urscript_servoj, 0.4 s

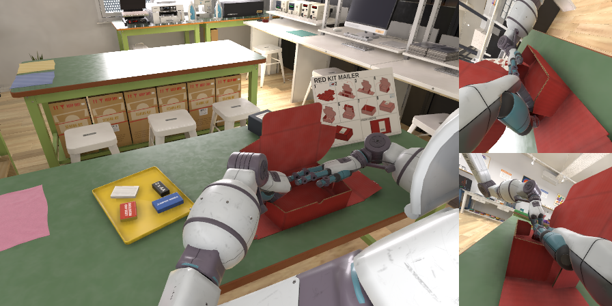R joints 34 29 -10 91 93 -75 -62, 619 -174 2, -6 50 -87, 35 82 45, 34, tips 72 128 91, 38 177 120, 7 189 126. L joints 55 34 -48 107 55 -57 -53, 665 22 36, 44 -2 -90, 3 100 0, 0, tips 16 -46 152, 25 -63 153, 7 -65 154. Torso joints 467. Base. Camera 54 486 685, 75 -41 -53, -48 -88 -1
servoj([0.6000, 0.5095, -0.1748, 1.5922, 1.6151, -1.3033, -1.0766]) # right
rq_move(181) # right
set_thumb([0.072, 0.128, 0.091]) # right
set_index([0.038, 0.177, 0.120]) # right
set_middle([0.007, 0.189, 0.126]) # right
servoj([0.9521, 0.6011, -0.8385, 1.8721, 0.9634, -1.0019, -0.9180]) # left
rq_move(255) # left
set_thumb([0.016, -0.046, 0.152]) # left
set_index([0.025, -0.063, 0.153]) # left
set_middle([0.007, -0.065, 0.154]) # left
set_torso([0.467])
set_base([0.000, 0.000, 0.0000])

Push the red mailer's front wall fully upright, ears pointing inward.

servoj([0.6413, 0.4889, -0.1918, 1.5062, 1.6502, -1.3423, -1.0374]) # right
rq_move(182) # right
set_thumb([0.071, 0.129, 0.092]) # right
set_middle([0.006, 0.190, 0.125]) # right
servoj([0.9549, 0.5975, -0.8407, 1.8616, 0.9681, -1.0048, -0.9209]) # left
set_thumb([0.028, -0.076, 0.140]) # left
set_index([0.028, -0.046, 0.145]) # left
set_middle([0.007, -0.055, 0.149]) # left
